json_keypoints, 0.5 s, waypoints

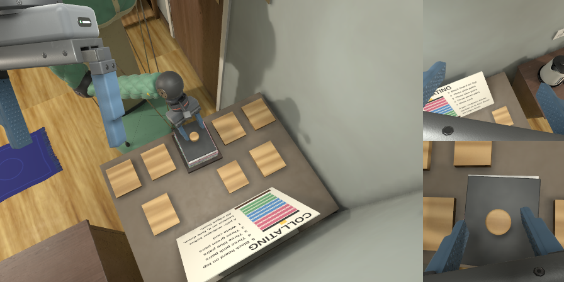R 604 25 959, 50 2 -87, 3 -100 0, 64. L 760 -240 1591, 62 -38 -69, -67 -71 -21, 110. Base. Camera 946 -195 1859, -28 25 -93, 64 77 2
{"right": {"points": [543.7, 22.4, 1062.8, 602.3, 66.4, 959.0, 604.9, -17.1, 958.7]}, "left": {"points": [685.3, -194.7, 1673.4, 716.2, -286.2, 1577.0, 803.3, -193.8, 1604.9]}, "base": [0.0, 0.0, 0.000]}

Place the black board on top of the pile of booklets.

{"right": {"points": [512.5, 81.6, 1104.6, 586.1, 125.8, 1010.9, 588.8, 42.3, 1010.9]}, "left": {"points": [685.8, -193.1, 1673.4, 716.7, -284.8, 1577.1, 803.8, -192.3, 1604.9]}, "base": [-0.1, 0.0, 0.000]}
